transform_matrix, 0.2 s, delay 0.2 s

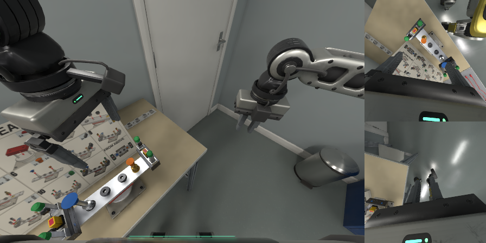R 361 -200 1051, 0 0 -100, -26 -96 0, 24. L 266 179 1140, 1 3 -100, -98 20 -1, 110. Base. Head 0 49. Camera 118 0 1357, 66 0 -75, 0 -100 0
right matrix: 0.965 -0.264 0.000 0.361 -0.264 -0.965 0.000 -0.200 0.000 0.000 -1.000 1.051; gripper: 0.024
left matrix: -0.197 -0.980 0.013 0.266 -0.980 0.198 0.026 0.179 -0.028 -0.008 -1.000 1.140; gripper: 0.110
base: 0.000 0.000 0.000
head: 0.000 0.851

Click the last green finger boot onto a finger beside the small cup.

right matrix: 0.965 -0.264 0.000 0.361 -0.264 -0.965 -0.001 -0.201 0.000 0.001 -1.000 1.051
left matrix: -0.197 -0.980 0.004 0.261 -0.980 0.197 -0.001 0.200 0.000 -0.004 -1.000 1.162
head: 0.000 0.850
